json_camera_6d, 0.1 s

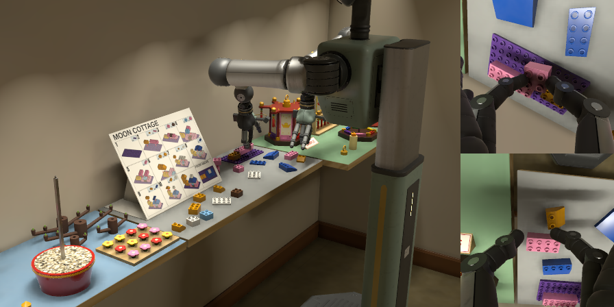R 310 -47 2486, -1 95 33, -42 29 -86, 31, tips 0 -26 145, 23 101 130, 0 24 146, -23 103 129. L 75 -47 2478, 10 81 58, -31 58 -76, 20, tips 0 19 144, 23 -88 140, 0 -19 147, -23 -88 139. Base. Camera 1603, 0 -95 -32
{"right": {"position": [0.310, -0.047, 2.486], "rotation": [0.905, 0.143, -0.400, -0.424, 0.294, -0.856], "gripper": 0.031, "thumb": [0.000, -0.026, 0.145], "index": [0.023, 0.101, 0.130], "middle": [0.000, 0.024, 0.146], "ring": [-0.023, 0.103, 0.129]}, "left": {"position": [0.075, -0.047, 2.478], "rotation": [0.947, 0.106, -0.304, -0.307, 0.578, -0.756], "gripper": 0.020, "thumb": [0.000, 0.019, 0.144], "index": [0.023, -0.088, 0.140], "middle": [0.000, -0.019, 0.147], "ring": [-0.023, -0.088, 0.139]}, "base": [0.000, 0.000, 0.000]}

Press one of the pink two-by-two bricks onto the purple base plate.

{"right": {"position": [0.310, -0.047, 2.486], "rotation": [0.905, 0.143, -0.400, -0.424, 0.293, -0.857], "gripper": 0.031, "thumb": [0.000, -0.025, 0.145], "index": [0.023, 0.103, 0.129], "middle": [0.000, 0.024, 0.147], "ring": [-0.023, 0.102, 0.128]}, "left": {"position": [0.090, -0.061, 2.526], "rotation": [0.889, 0.151, -0.433, -0.434, 0.581, -0.688], "gripper": 0.005, "thumb": [0.000, -0.001, 0.136], "index": [0.023, -0.087, 0.141], "middle": [0.000, 0.016, 0.128], "ring": [-0.023, -0.086, 0.141]}, "base": [0.000, 0.000, 0.000]}
